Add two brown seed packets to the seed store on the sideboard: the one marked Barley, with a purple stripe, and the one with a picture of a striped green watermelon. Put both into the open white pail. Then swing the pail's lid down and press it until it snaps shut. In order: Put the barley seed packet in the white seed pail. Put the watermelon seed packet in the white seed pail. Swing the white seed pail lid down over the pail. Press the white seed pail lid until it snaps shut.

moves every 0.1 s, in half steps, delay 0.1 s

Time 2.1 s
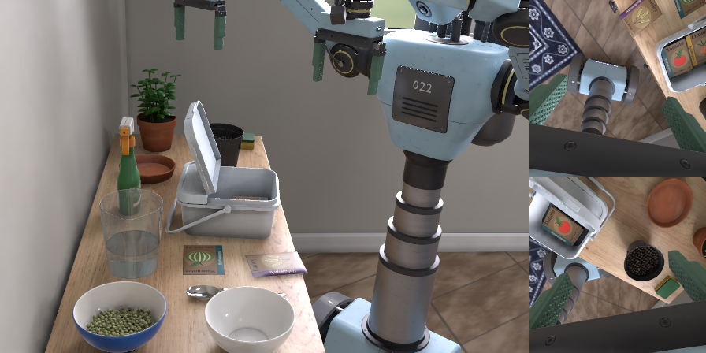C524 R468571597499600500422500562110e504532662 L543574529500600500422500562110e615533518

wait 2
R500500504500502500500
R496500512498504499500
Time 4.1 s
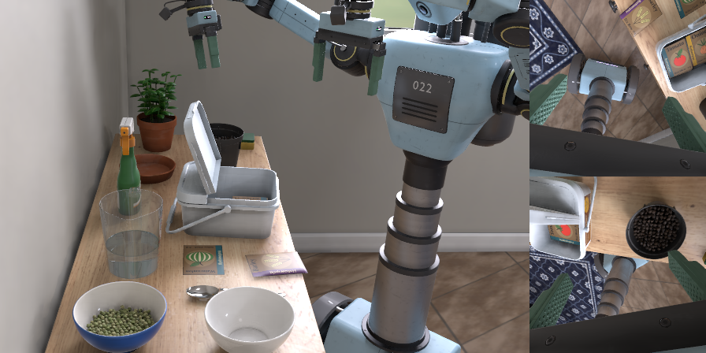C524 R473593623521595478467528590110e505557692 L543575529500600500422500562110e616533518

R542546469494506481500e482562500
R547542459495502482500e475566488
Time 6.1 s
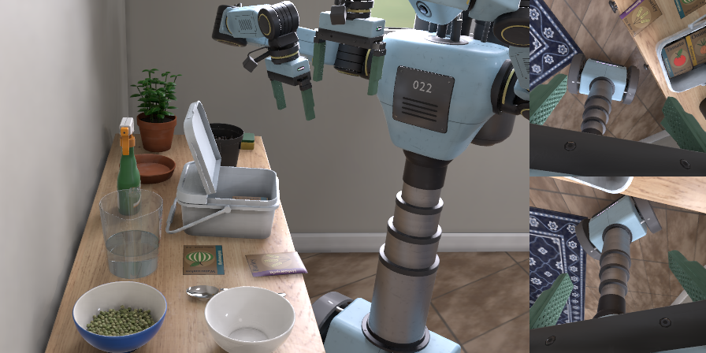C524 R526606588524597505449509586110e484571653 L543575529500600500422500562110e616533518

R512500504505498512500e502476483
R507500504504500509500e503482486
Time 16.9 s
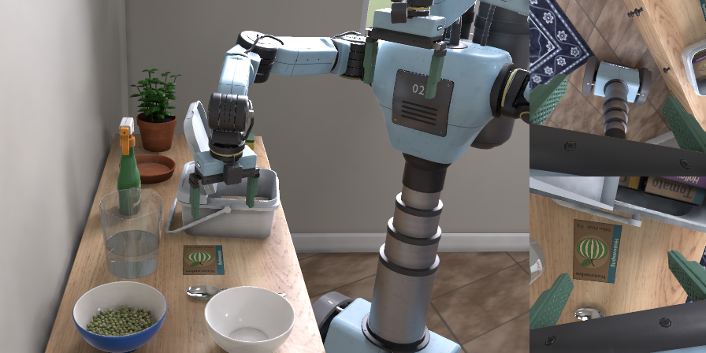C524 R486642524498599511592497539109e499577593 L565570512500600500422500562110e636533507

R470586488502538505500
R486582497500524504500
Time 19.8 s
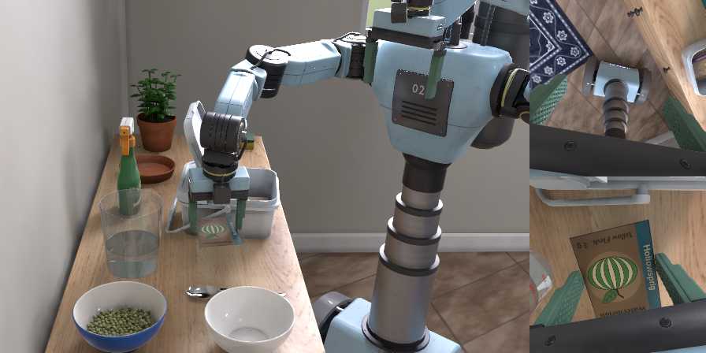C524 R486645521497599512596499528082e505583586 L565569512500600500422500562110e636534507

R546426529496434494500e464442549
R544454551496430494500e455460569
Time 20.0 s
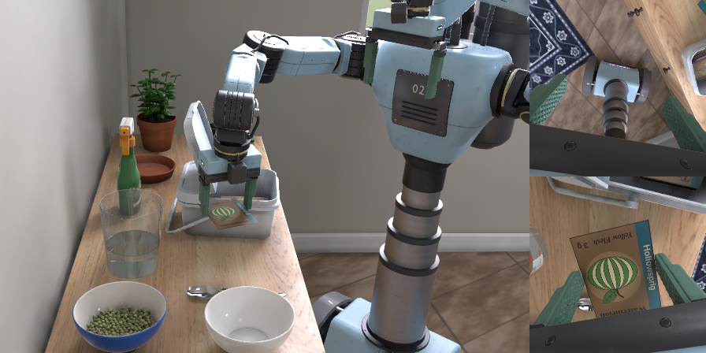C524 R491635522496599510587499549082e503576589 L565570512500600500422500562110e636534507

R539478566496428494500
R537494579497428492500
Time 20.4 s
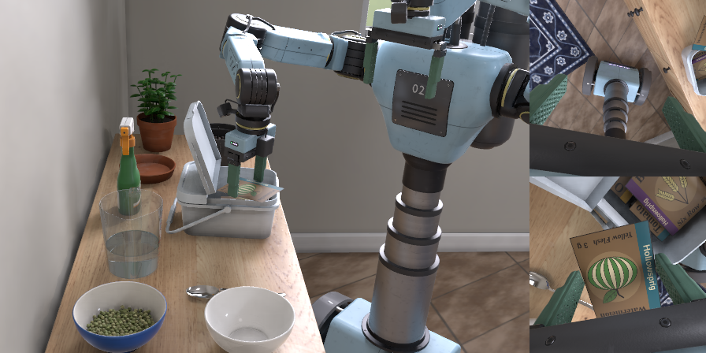C524 R500631537496600504549498587082e493569606 L565570512500600500422500562110e636534507

R512512593497438492500
R498514590498450495500
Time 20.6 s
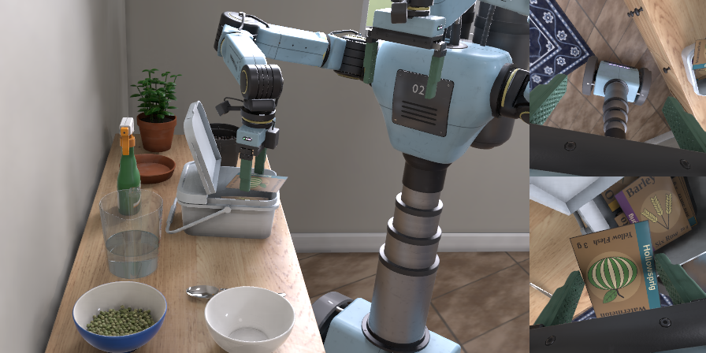C524 R502631547498600502526499597082e489570616 L565570512500600500422500562110e636534507

R489516581500462496500
R486514560499474497500
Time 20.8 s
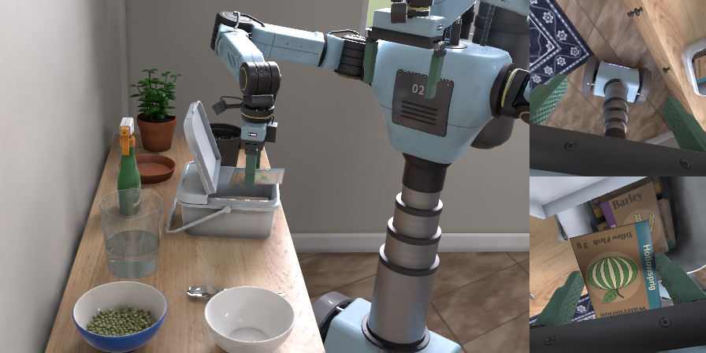C524 R502633556499600500508500600082e485571626 L565569512500600500422500562110e636534507

R488510538501484498500
R493506519501492498500
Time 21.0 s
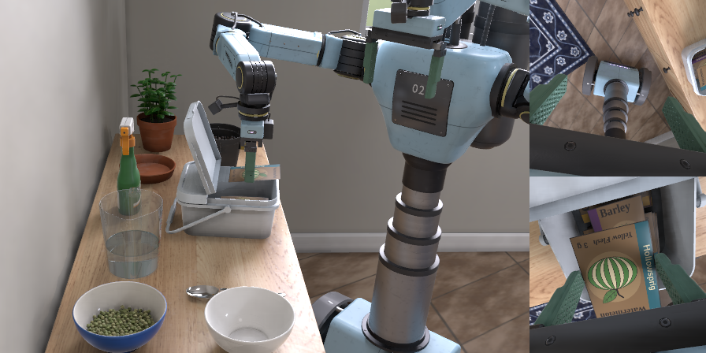C524 R500634562500600500500500600082e484573634 L565569512500600500422500562110e636534507

hold
hold
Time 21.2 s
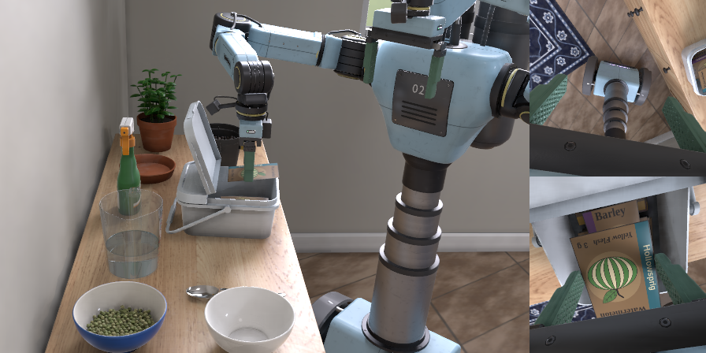C524 R499635564500600500497500600082e484573636 L565569512500600500422500562110e636534507

hold
R495506502499502506500
R488514501499504511500
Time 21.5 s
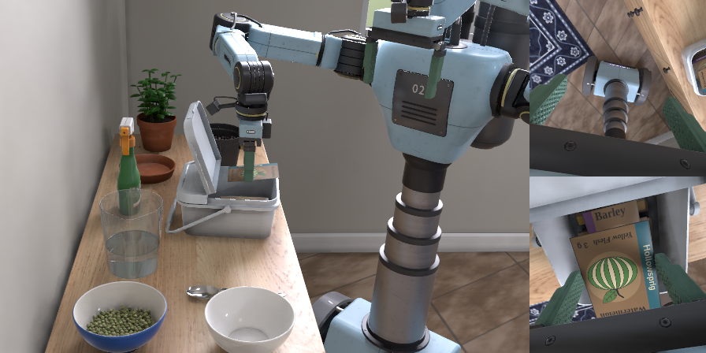C524 R499635564500600500497500600082e484573636 L565569512500600500422500562110e636534507

R482528500500504513500e501498494
R481542502500504513500
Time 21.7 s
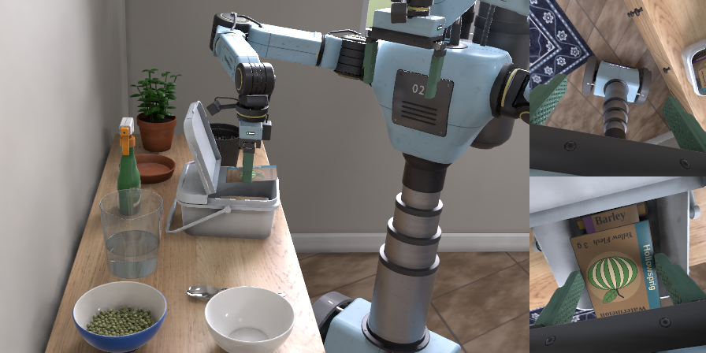C524 R498636564496600500499500600082e484574636 L565569512500600500422500562110e636534507

R487552500500502509500
R493558501
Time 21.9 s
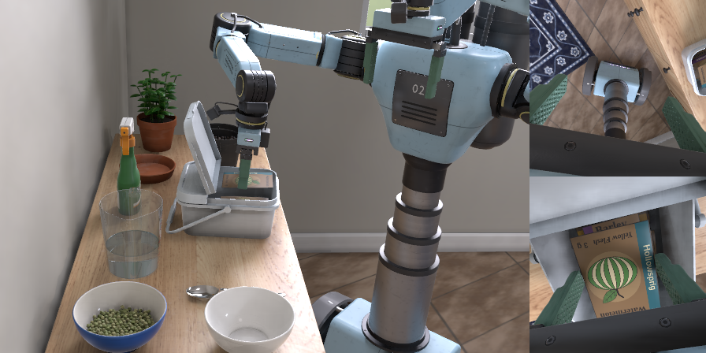C524 R496641564491600500500500600082e484574635 L565570512500600500422500562110e636534507

R497550501
R500540500
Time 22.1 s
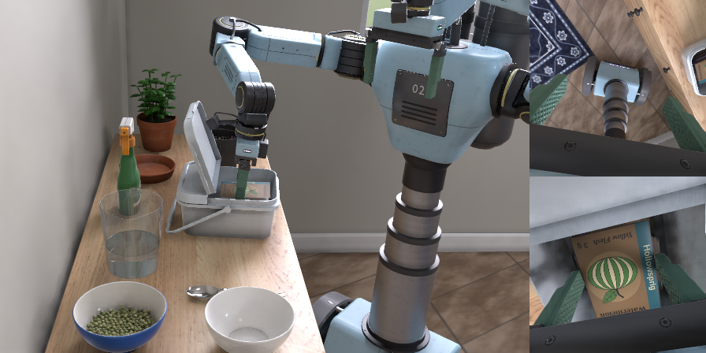C524 R495647564490599501500499600082e484577634 L565569512500600500422500562110e636534507

R500526500
R500516500
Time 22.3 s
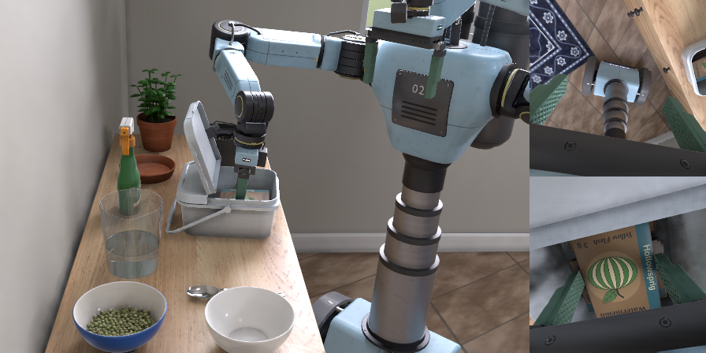C524 R495652564490599501501499600082e483579634 L565569512500600500422500562110e636534507

hold
hold
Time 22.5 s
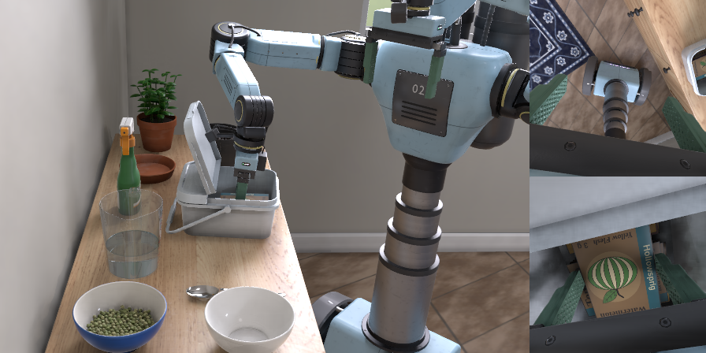C524 R495653564490599501501500600082e483580634 L565569512500600500422500562110e636534507

hold
R500500500500500500520
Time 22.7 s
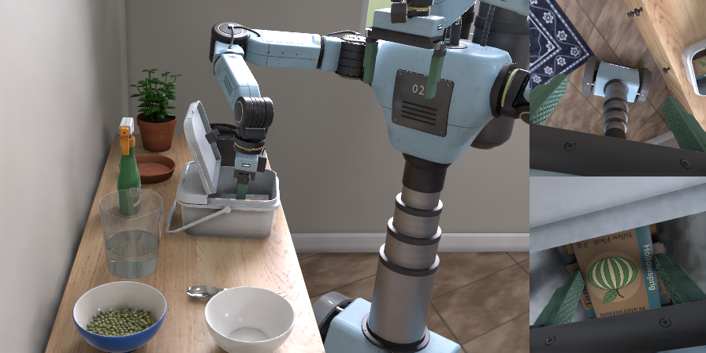C524 R495654564490599501501500600082e483580634 L565569512500600500422500562110e636534507

hold
hold
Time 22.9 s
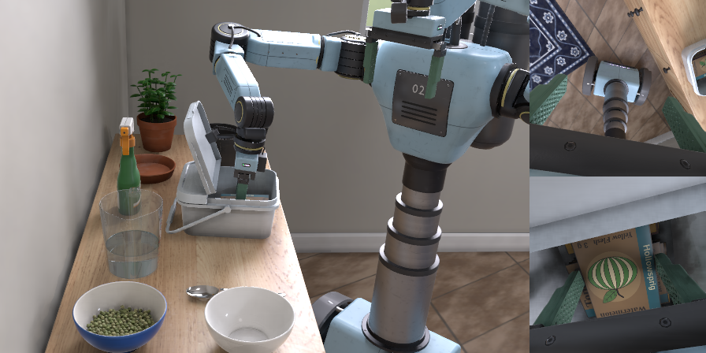C524 R495654564490599501500500600089e483580634 L565569512500600500422500562110e636534507

hold
hold
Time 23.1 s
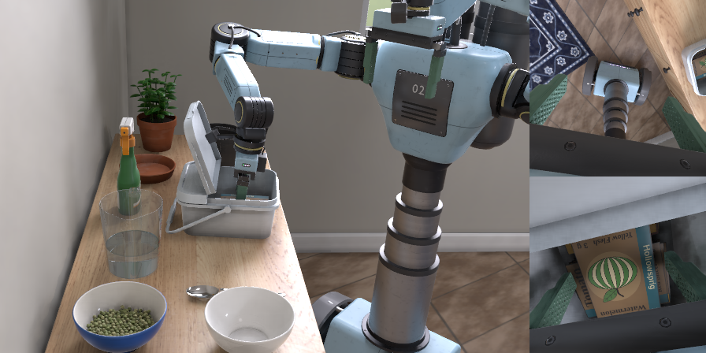C524 R495654564490599501501500600102e483580634 L565570512500600500422500562110e636534507

hold
R503480499
R504456500
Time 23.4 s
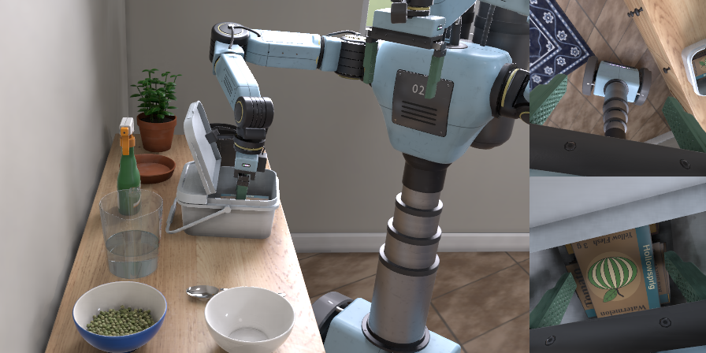C524 R495653564490599501501499600102e483580634 L565570512500600500422500562110e636534507

R503426499499500502500
R497402496500500504500
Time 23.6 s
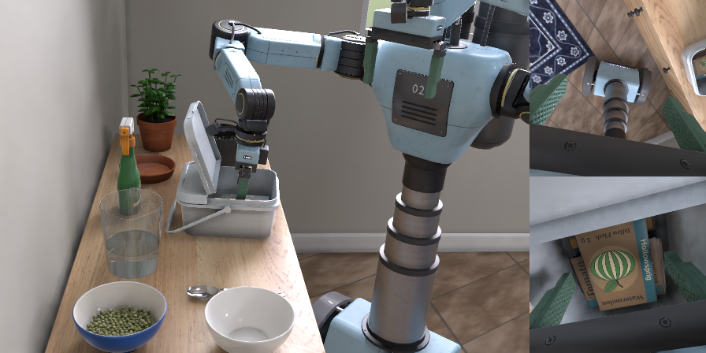C524 R496647564490599500500500600102e483578634 L565570512500600500422500562110e636534507

R487392498501500507500e507448504
R476388499501500512500
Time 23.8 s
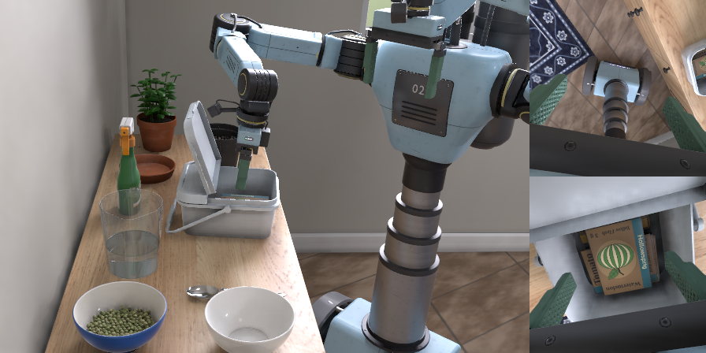C524 R495635564487599500500500600102e484574635 L565569512500600500422500562110e636534507

R465390498499500515500
R457392497501500516500
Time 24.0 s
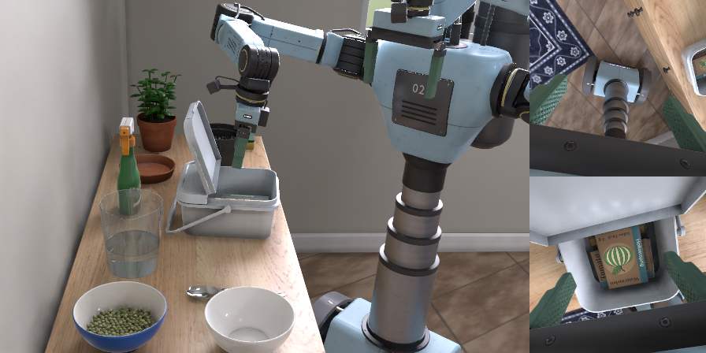C524 R492623564483598500500500600102e485568636 L565569512500600500422500562110e636533507

R454392497501500516500
R454392497500498518500e514454498
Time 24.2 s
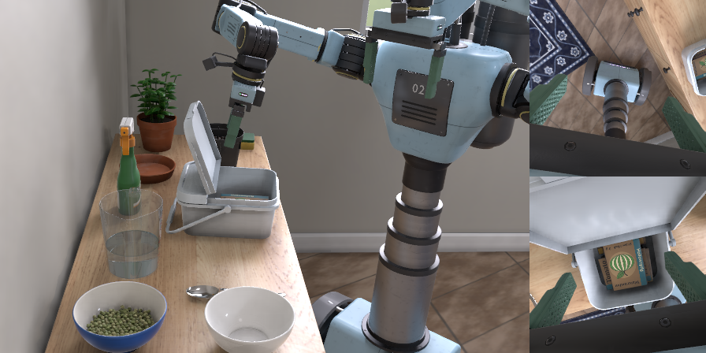C524 R487611564477597500500500600102e486563637 L565570512500600500422500562110e636533507

R443406498501498516500e513460500
R427424499500500513500
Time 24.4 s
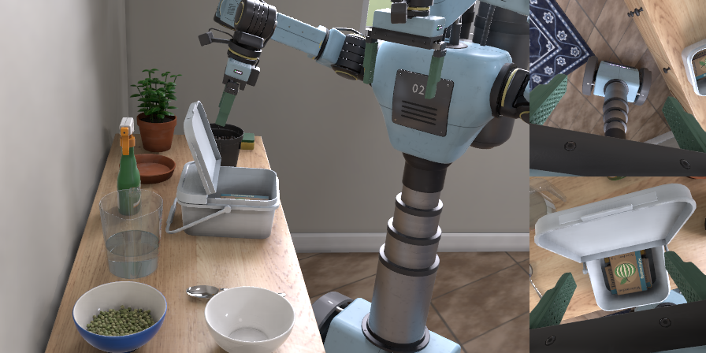C524 R482599563470596500499500600102e487558637 L565570512500600500422500562110e636533507

R411458498
R405490498500500504500
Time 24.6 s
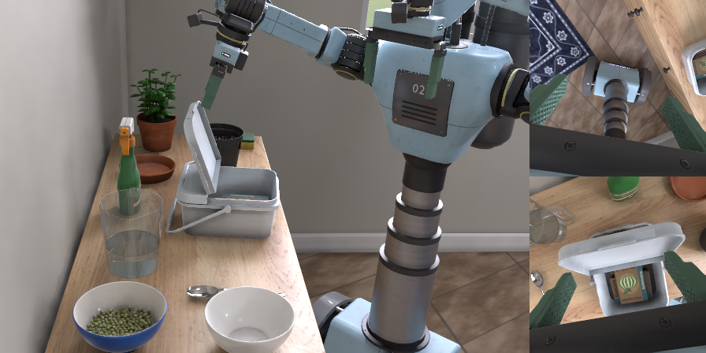C524 R473592564467594500500500600102e488555637 L565570512500600500422500562110e636533507

R416524498
R436546499
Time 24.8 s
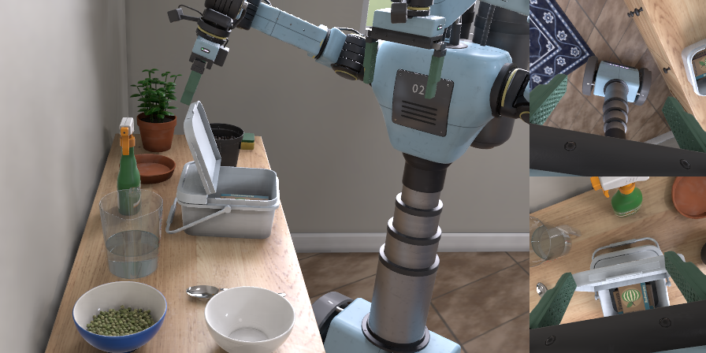C524 R463592564466594500500500600102e488556636 L565570512500600500422500562110e636533507

R462562499
R485566499
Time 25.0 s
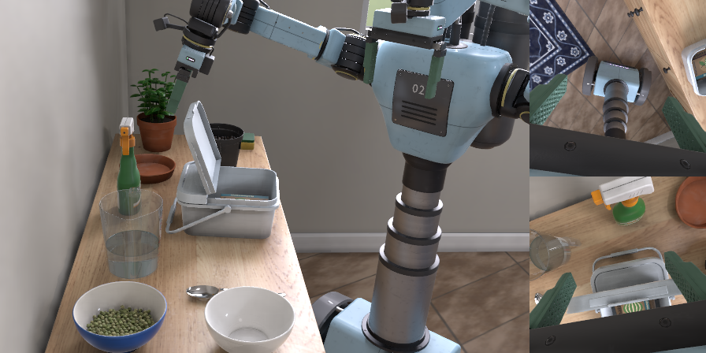C524 R457598564466594500500500600102e487559636 L565570512500600500422500562110e636533507

R496554500
R497536501
